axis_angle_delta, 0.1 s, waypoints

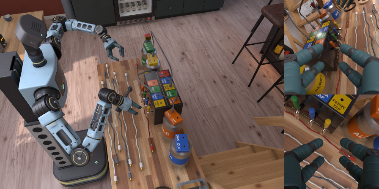R 487 -218 224, 58 11 -81, 50 -83 24, 27, tips 18 -22 131, 19 22 131, -19 22 131, -19 -21 131. L 459 164 278, 37 -86 -35, -85 -16 -51, 27, tips 18 21 131, 19 -22 131, -19 -21 131, -19 21 131. Base. Camera 399 -929 1206, 11 63 -77, 98 -21 -3

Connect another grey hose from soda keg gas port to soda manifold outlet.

right position: -3.5 -6.4 -2.7; rotation: -0.33 0.85 0.42 15.4; gripper: 2.7; index: 0.0 0.0 0.0; middle: 0.0 0.1 0.0; ring: 0.0 0.0 0.0
left position: -2.0 0.6 -3.6; rotation: 0.87 -0.15 -0.47 16.0; gripper: 2.7; index: 0.0 0.0 0.0; ring: 0.0 0.0 0.0
base: 0.0 0.0 0.0
